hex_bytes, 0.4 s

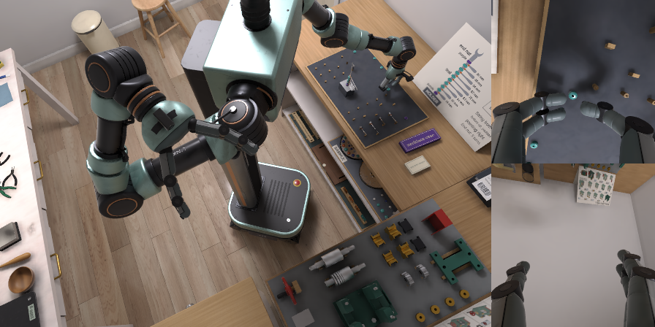R -108 483 201, 64 39 -66, 73 -5 68, 126, tips 0 -75 146, 12 74 147, -12 74 147. L 491 1280 937, -1 100 0, -80 -1 -60, 18, tips 0 18 129, 12 -17 130, -12 -17 131. Base. Camera 2130, -11 90 42, 99 12 0

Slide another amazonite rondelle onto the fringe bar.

8017FD7FB8008008000008008008008008008008008008008097FD83B8007FD7EDDC0800800800800800800800800800800800800
